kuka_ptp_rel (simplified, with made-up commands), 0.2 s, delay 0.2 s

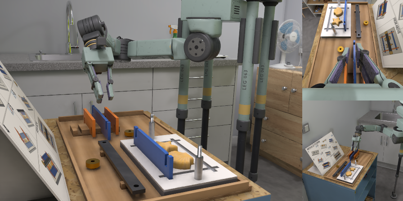R joints 87 83 -77 119 -70 65 -28, 690 -63 920, 38 59 -71, 84 -55 0, 18. Torso joints 619. Base. Camera 1311 523 1095, -80 -56 -22, -57 82 2

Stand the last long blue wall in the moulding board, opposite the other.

PTP_REL {A1 0.71, A2 -0.71, A3 -1.00, A4 0.15, A5 -0.68, A6 -0.12, A7 -0.72}
